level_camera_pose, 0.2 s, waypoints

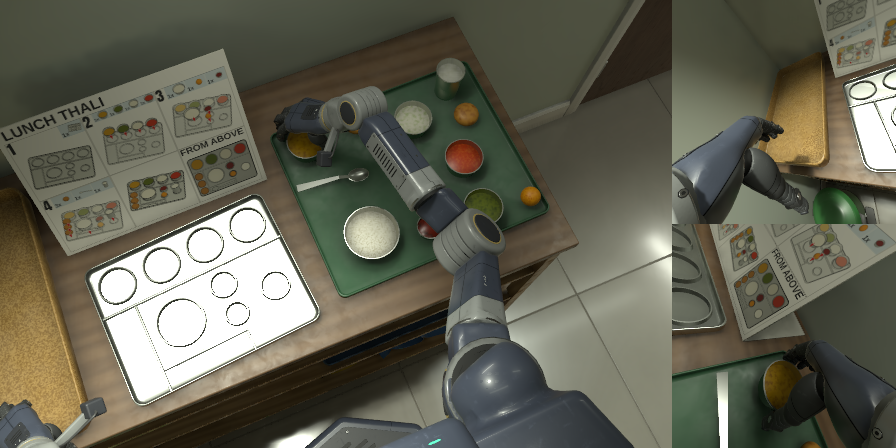R -63 1331 656, 0 100 0, -91 0 41, 88, tips 15 -5 124, 21 98 125, 4 98 125, -12 99 122, -28 99 105. L -446 1169 83, 0 100 0, 80 0 -59, 96, tips 15 12 123, 21 -106 124, 4 -106 125, -13 -107 122, -28 -104 102. Base. Camera 1369, 0 94 34, 100 0 0
R484833414500600500409500541088t500500500i500500500m500500500r500500500l500500500 L389792271500600500580500441096t500500500i500500500m500500500r500500500l500500500 B500500500

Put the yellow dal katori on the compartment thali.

R484833414500600500409500541071t500512500i500488500m500488500r500488500l501492503
